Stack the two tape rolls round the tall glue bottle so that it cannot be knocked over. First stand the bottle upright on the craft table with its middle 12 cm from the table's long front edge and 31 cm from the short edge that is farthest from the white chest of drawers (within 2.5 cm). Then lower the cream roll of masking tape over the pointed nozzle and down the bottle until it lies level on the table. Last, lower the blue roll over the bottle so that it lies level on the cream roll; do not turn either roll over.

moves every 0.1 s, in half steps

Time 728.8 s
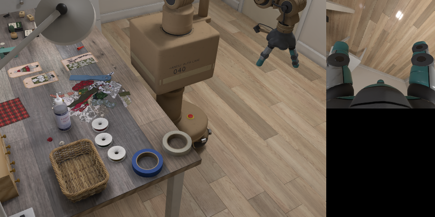C543 R620677518500600500588500548133t500420620i570540620m430540620e555580590

hold
R484500498t500504500i497498500m503498500
R458500493500502500500t500507500i494496500m506496500
R429502486t500510500i492495500m508495500
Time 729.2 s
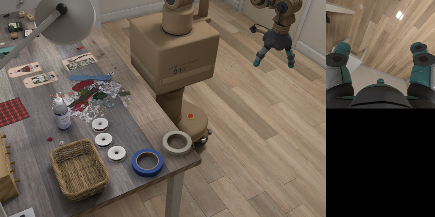C543 R614677517500600500588500548129t500425620i565537620m435537620e553579591

R409502483500504500500t500510499i491495499m509495499
R398502480500504500500t500511499i491495499m509495499
R392502478500504500500t500511499i491495499m509495499
R392502478499504502500t500511500i491495500m509495500
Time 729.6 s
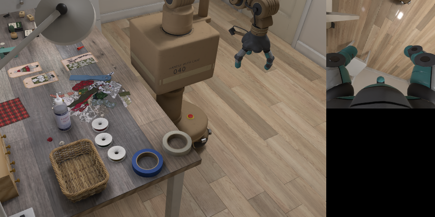C543 R593678512501600500589499545103t500439619i554531619m446531619e545576593

R389502480499506502500t500511500i490494500m510494500
R389504480t500511500i490494500m510494500
R390502478499504502500t500511500i490494500m510494500
R390502478499504502500t500512500i490494500m510494500
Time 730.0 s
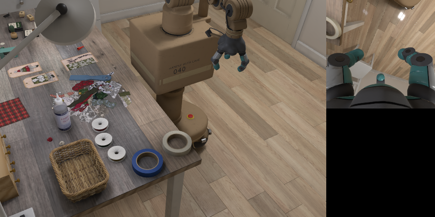C543 R569678508500600500591500542078t500452619i543525620m457525620e538574595

R390502478499506502500t500512500i490494500m510494500
R390504478t500510500i490494500m510494500
R390504478499504502500t500506498i491495497m509495497
R390502478500504500500t500501500i499500500m501500500
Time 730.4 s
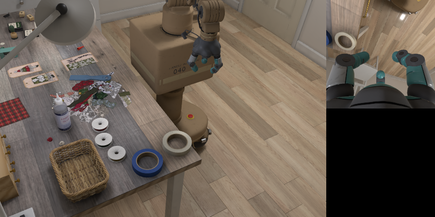C543 R546679503500600500592500539054t500463619i532519619m468519619e533574594

R390502478500506500500t500501500i499499500m501499500
R390504478t500503500i495497499m505497499
R390504478499504502500t500512495i483490492m517490492
R388502477499504502500t500500501i499500501m501500501
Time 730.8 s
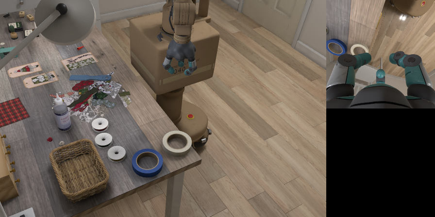C543 R523680499501600500593499536038t500469617i525514616m475514616e527575591

R388502477499506502500t500504499i495497499m505497499
R388502477t500494503i507504504m493504504
R390502478501504502500
R390504478501504502500
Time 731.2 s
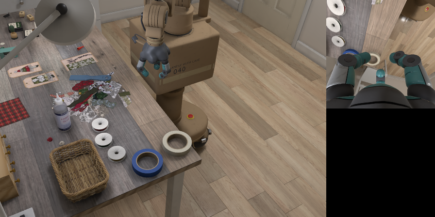C543 R500681495501600501594499533048t500465620i529517619m471517619e521577586

R390504476499506502500
R390502476i502501500m498501500
R390502478499504502500
R390504478499504502500
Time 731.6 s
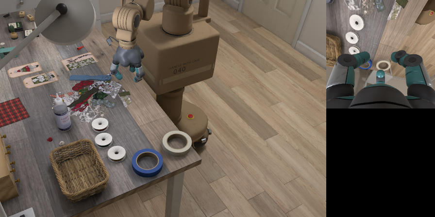C543 R476681490501600500595499530052t500463620i531518620m469518620e513581579

R390504478499506502500
R390502478
R390502478499504502500
R390504478499504502500
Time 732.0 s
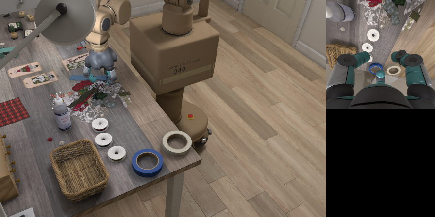C543 R453682485501600500596499527052t500463620i531518620m469518620e502588573

R390504478499506502500
R390502478
R392502478499504502500
R396504479499504502500
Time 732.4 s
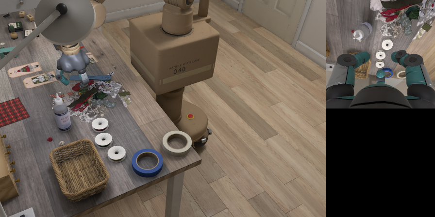C543 R430683481500600501597500524052t500463620i532518620m468518620e491598566

R398504480498504499500
R408502481498504499500
R423502485499504502500
R442502486
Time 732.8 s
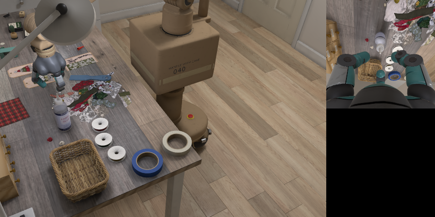C543 R411684477500600501598499521052t500463620i532518620m468518620e480612561

R455502490499502502500
R471500494
R487500496
R496500499
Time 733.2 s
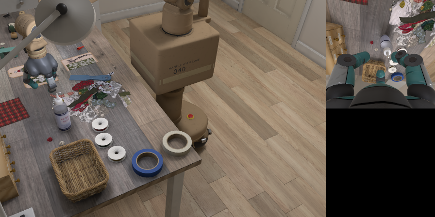C543 R406684476500600500598500521052t500463620i532518620m468518620e476619559

hold
R500498500
hold
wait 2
R518506503500498500500t500503500i498499500m502499500
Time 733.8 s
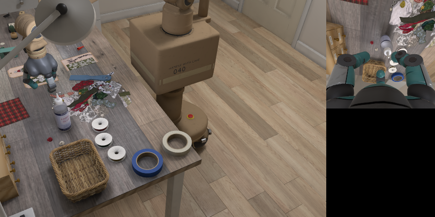C543 R406684476500600500598500521052t500463620i531518620m469518620e476620559

R534516505498496499500t500504500i497498500m503498500
R538530504498496499500t500507497i491495496m508495496
R530542504500496500500t500502500i499499500m501499500
R516550500t500501500i499499500m501499500
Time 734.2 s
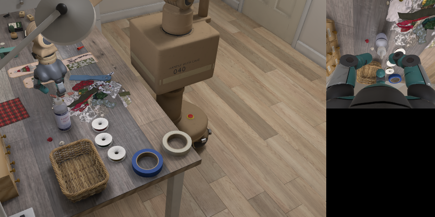C543 R413691477500600500597500524042t500468619i527516618m473516618e479614560

R506552502t500507497i492495496m508495496
R500550500t500501500i501500501m499500501
R500542500t500502499i498499499m502499499
R500532500t500497502i504502502m497502502
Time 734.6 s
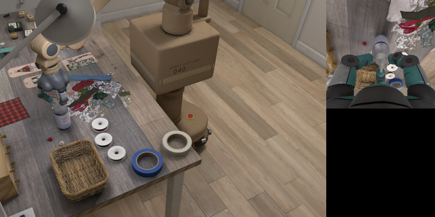C543 R413701477500600500597500524037t500471618i525514618m475514618e478617558

R499520502
R499510502
hold
Rt500499500
hold
Rt500502500i499500500m501500500
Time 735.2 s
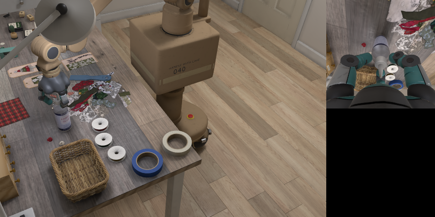C543 R413703477500600500597500524042t500469620i527516619m473515619e478619558

Rt500506500i496498500m504498500
Rt500509500i493496500m507496500
Rt500511500i491495501m509495502
Rt500511500i489494503m511494503
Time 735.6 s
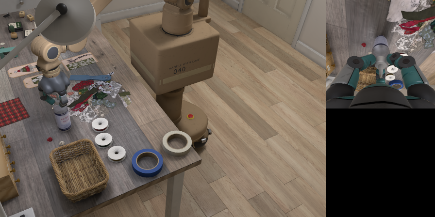C543 R413703477500600500597500524026t500479620i521512621m479512621e478619558

Rt500506500i490494501
Rt500502499i494496500
Rt500509493i484491488m517490488
Rt500518486i474485475m526485475
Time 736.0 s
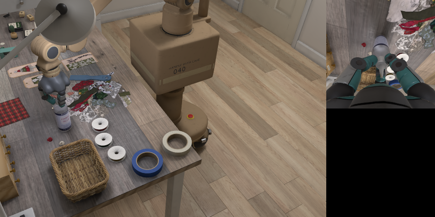C543 R413703477500600500597500524020t500482620i519511624m482510624e478619558

Rt500522482i470482465m531482465
Rt500521482i469482464m531482464
Rt500521482i468482463m532482463
Ri468481462m532482462
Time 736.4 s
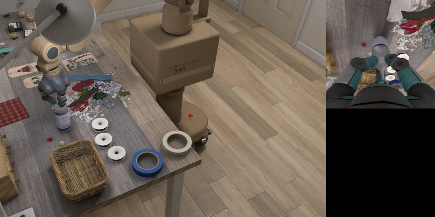C543 R413704477500600500597500524018t500483618i518511623m483510623e478619558

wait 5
R500496500
hold
hold
hold
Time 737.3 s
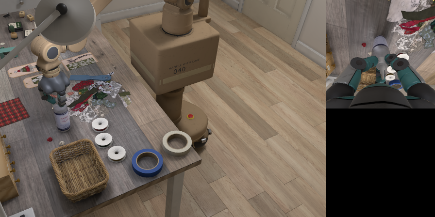C543 R413703477500600500597500524018t500483618i518511623m483510623e478619558

R502478501
R506458502t500520484i468481461
R529444508
R554444515501500498500
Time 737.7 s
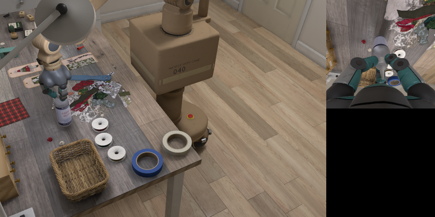C543 R417695478500600500597500524018t500483618i518511623m483510623e480614559

R583464521
R601488524
R610498524501500498500
R611500525
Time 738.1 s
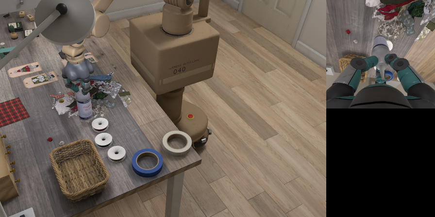C543 R438692483501600500597499524018t500483618i518511623m483510623e491600565

R611500527503500497500
R609500526
R609502526
R609502526
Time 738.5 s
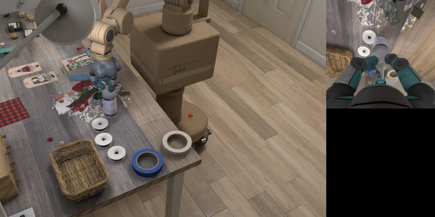C543 R461693488502600501597498524018t500483618i518511623m483510623e501590570

R605500525501500496500
R597502523
R580508518
R563516513502500499500t500519485i468481460m532482461
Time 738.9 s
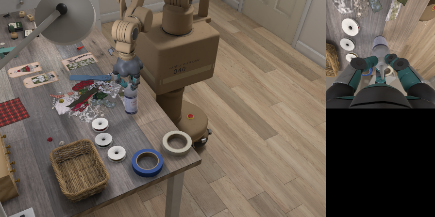C543 R480694493503600501597497524018t500483618i518511623m483510623e510585574

R537524508
R514526502
R502516501
hold
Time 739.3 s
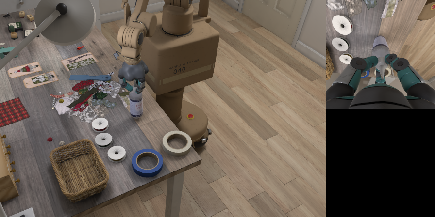C543 R483699493503600502597496524018t500483618i518511622m483510623e511586572

hold
R500498500
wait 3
R500500500
hold
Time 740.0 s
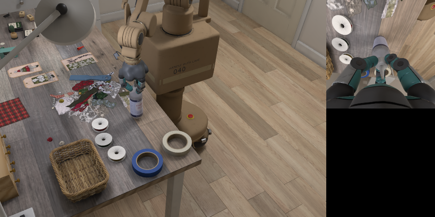C543 R483699493503600502597496524018t500483618i518511622m483510623e511586572

hold
Rt501518486i468481459
hold
R499506502
R499518502
R498522501500498500500
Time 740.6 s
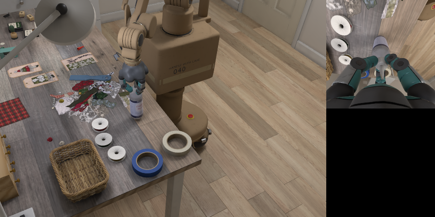C543 R483701493503600502597496524018t500483618i518510622m483510623e510587571

R498520501
R499512502
hold
hold
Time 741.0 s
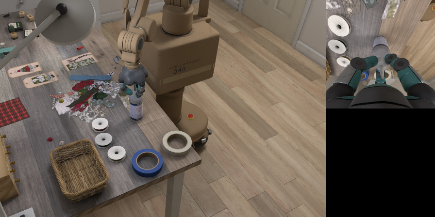C543 R483704493503600502597496525018t500483618i518510622m483510623e509588570

hold
R500500500t500510494i479488483m520489484
Rt500499500i499500500m501500500
Ri501500498m499500498
Rm499500497
Rt500500499i500500498m499500497
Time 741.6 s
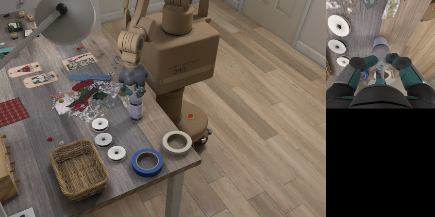C543 R483704493503600502597496525023t500481619i521512622m480511622e509588569

Rt500499500i500500498
Rt500495500i503502498m496502498
Rt500489500i506504497m493504498
Rt500487501i509505498m490505499
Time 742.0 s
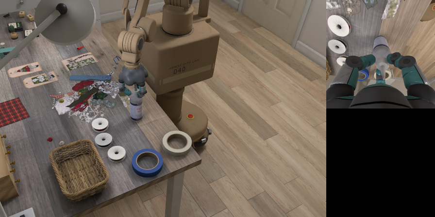C543 R483704493503600502597496525033t500474619i524514619m477513619e509588569

Ri507504500m493504500
hold
Ri502501501
hold
hold
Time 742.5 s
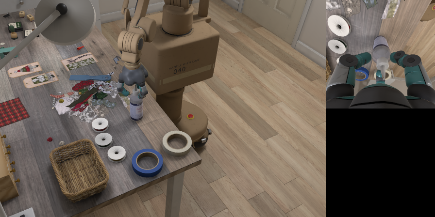C543 R483704493503600502597496525046t500467620i529517620m471517619e509588569

R500476500498500506500t500496500i503502500m497502500
R502450501497500512500t500493500i506503500m494504500
R511434497495500519500t500490500i508505500m491505500
R520436489493500525500t500489500i510506500m490506500
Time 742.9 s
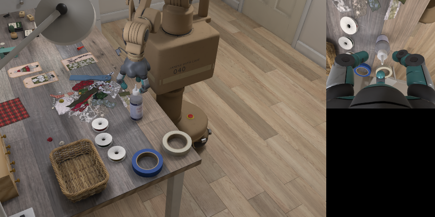C543 R484694493493600499597507524061t500459620i535520620m465520619e513584575

R538464475491500533500t500489500i510506500m489506500
R553498465490500537500t500489500i511506500m489506500
R564520458490500537500t500489500i511506500m489506500
R566526456490500537500t500488500i511506500m489506500
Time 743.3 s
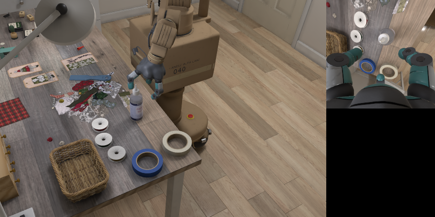C543 R495693485468594493592533523088t500445620i547527620m453527620e521583575

R566526458489500539500t500488500i511506500m489506500
R566526458489500539500t500488500i511506500m489506500
R566526458490500537500t500488500i511506500m489506500
R566526458490500537500t500489499i511506499m489506499
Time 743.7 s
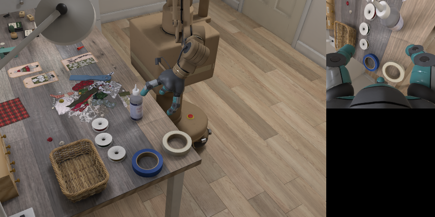C543 R509699476443581486579558520117t500430620i559534620m441534620e532590564

R564526458492500537500t500489499i511506499m490506499
R564526456492500537500t500491500i509505500m491505500
R564526458490500537500
R563526459490498537500t500498500
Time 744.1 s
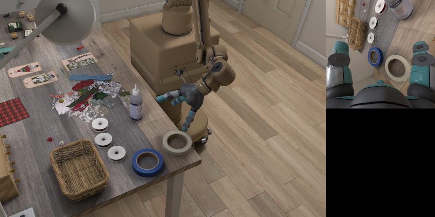C543 R523704467424562481560579515133t500420620i570540619m429541619e544602553

R561528461490498537500
R554530463492500537500
R541532472492500537500
R530532481491500533500
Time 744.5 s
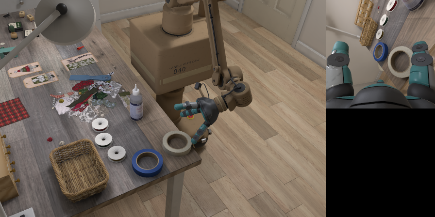C543 R533711460410538477537593509133t500420620i570540620m430540620e555620544

R517530490492500529500
R507528496494500523500
R500524500495500517500
R498516501497500512500
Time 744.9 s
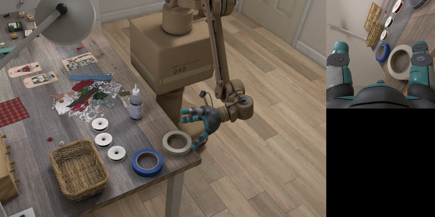C543 R534716459406522476522597505133t500420620i570540620m430540620e559634540

R500508500498500508500
hold
R499500502500500500500
R499498502
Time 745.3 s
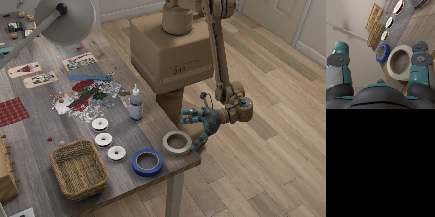C543 R534717459405520476520598505133t500420620i570540620m430540620e560636539

Rt500503500
Rt500516503
Rt500540505
Rt500528506
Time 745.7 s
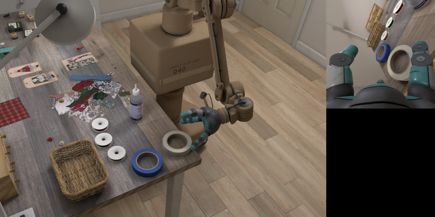C543 R534717459405520476520598505124t500445625i570540620m430540620e560636539

Rt500515504
Rt500522500
Rt500527496
Rt500530492
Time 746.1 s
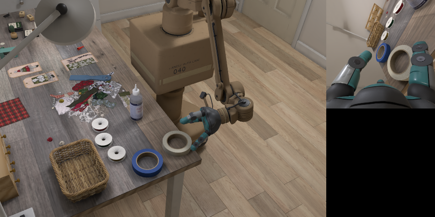C543 R534717459405520476520598505106t500471625i570540620m430540620e560636539

Rt500529488
Rt500525487
Rt500522485
Rt500521482
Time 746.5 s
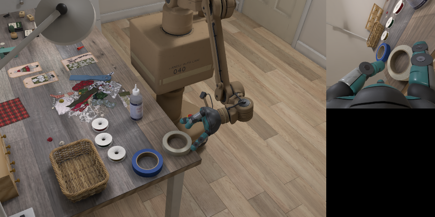C543 R534717459405520476520598505088t500502609i570540620m430540620e560636539

Rt500518482
R498502499
R487516496
R475534493t500502497
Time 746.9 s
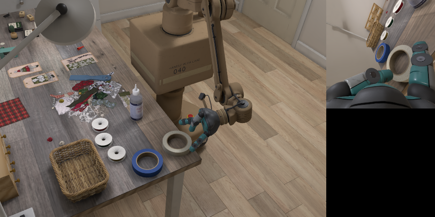C543 R533719458405520476520598505098t500516595i570540620m430540620e559637539

R473542492
R477540494
R487532496501500498500
R492524498
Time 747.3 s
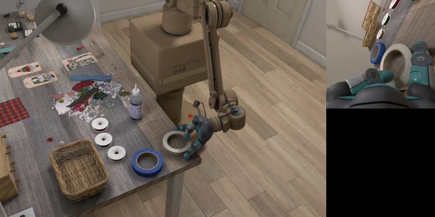C543 R529727457405521476520598505098t500517594i570540620m430540620e557644536

hold
R499502502
R499500502
hold
Ri503501498m494503496
